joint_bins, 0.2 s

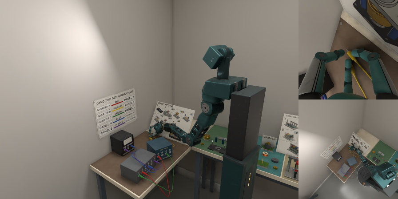R joints 14 22 70 -104 29 -66, 692 -38 24, 66 28 -70, -72 -3 -70, 22, tips 0 -20 152, 16 9 152, -17 10 152. Torso joints 632. Base. Camera -456 961 867, 72 -62 -31, -67 -75 -4

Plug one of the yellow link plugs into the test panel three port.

128 129 123 135 129 120 25 128 129 128 127 127 127 129 127 128 128 128 128 128
